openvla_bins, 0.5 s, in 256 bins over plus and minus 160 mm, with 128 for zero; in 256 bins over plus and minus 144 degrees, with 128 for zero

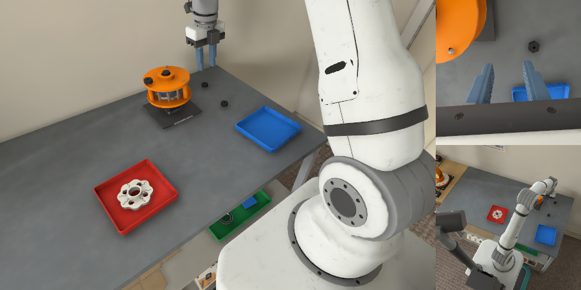R -36 -259 761, -1 70 72, 75 -47 46, 36. Base. Camera 541, 0 -70 -72

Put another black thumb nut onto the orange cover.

167 179 197 128 104 103 84 128 128 128
